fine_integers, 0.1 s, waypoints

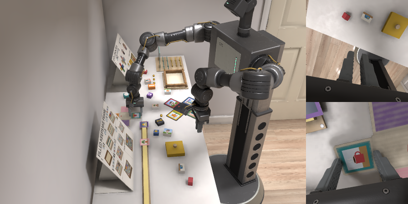R 558 -313 14, 0 0 -100, 93 -36 0, 61. L 440 261 312, 0 0 -100, -18 -98 0, 13. Base. Camera 1057 1218 1321, -30 -74 -60, -92 39 -2
55763,-31310,1429,25891,17762,17,6071,43972,26069,31188,31261,-2820,26,1337,0,0,0

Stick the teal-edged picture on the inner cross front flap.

55763,-31310,2229,25774,17974,-5,2071,43957,26055,31216,31309,-2901,-47,1337,-6,0,4
